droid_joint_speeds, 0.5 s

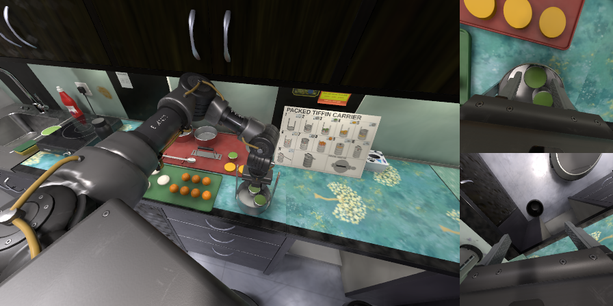R joints -5 132 -6 120 -57 30 128, 356 -524 328, 0 0 -100, 0 100 0, 110. L joints 93 20 -117 102 -66 -15 11, 531 179 68, 20 7 -98, 34 -94 0, 58. Torso joints 805. Base. Head 33 44. Camera 120 44 665, 61 39 -70, 54 -84 0

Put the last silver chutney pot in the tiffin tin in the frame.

[0.00, 0.00, 0.00, 0.00, 0.00, 0.00, 0.00, 0.00, 0.09, 0.07, -0.07, -0.47, 0.19, 0.52, -1.41, 0.47, -0.001, 0.000, 0.000, 0.000, 0.00, 0.00]
